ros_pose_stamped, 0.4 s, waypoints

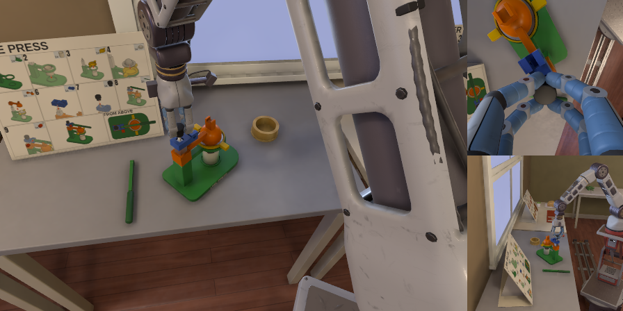R 619 -341 1083, 1 1 -100, -66 75 0, 0, tips 19 -7 146, 18 9 146, -18 10 146, -18 -10 146. Base. Camera 351 78 1565, 18 -62 -76, -93 -35 6
pose: {position: {x: 0.6185, y: -0.3413, z: 1.0831}, orientation: {x: -0.352, y: 0.936, z: 0.001, w: 0.004}}
gripper: {position: 0.0000}
thumb: {thumb_x: 0.0192, thumb_y: -0.0072, thumb_z: 0.1458}
index: {index_x: 0.0184, index_y: 0.0085, index_z: 0.1458}
middle: {middle_x: -0.0184, middle_y: 0.0096, middle_z: 0.1456}
ring: {ring_x: -0.0184, ring_y: -0.0098, ring_z: 0.1457}
base: {forward: 0.0000, left: 0.0000, turn_left: 0.000}

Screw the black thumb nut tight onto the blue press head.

pose: {position: {x: 0.6186, y: -0.3413, z: 1.0735}, orientation: {x: -0.352, y: 0.936, z: 0.001, w: 0.004}}
thumb: {thumb_x: 0.0188, thumb_y: -0.0013, thumb_z: 0.1429}
index: {index_x: 0.0184, index_y: -0.0007, index_z: 0.1415}
middle: {middle_x: -0.0184, middle_y: 0.0000, middle_z: 0.1418}
ring: {ring_x: -0.0184, ring_y: -0.0005, ring_z: 0.1420}
base: {forward: -0.0002, left: -0.0001, turn_left: 0.000}
